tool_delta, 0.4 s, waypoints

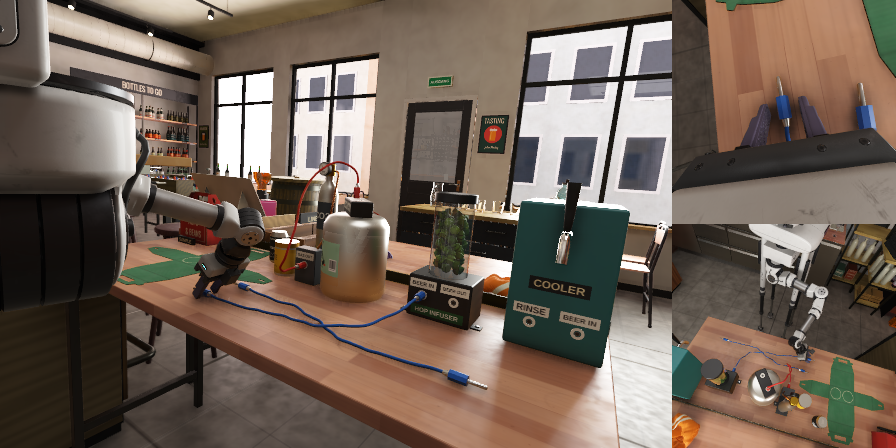R -295 310 861, -51 79 35, 55 -1 83, 40. Camera 327, 1 15 99, 100 -6 0

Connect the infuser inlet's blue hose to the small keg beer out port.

R500500500500500500460
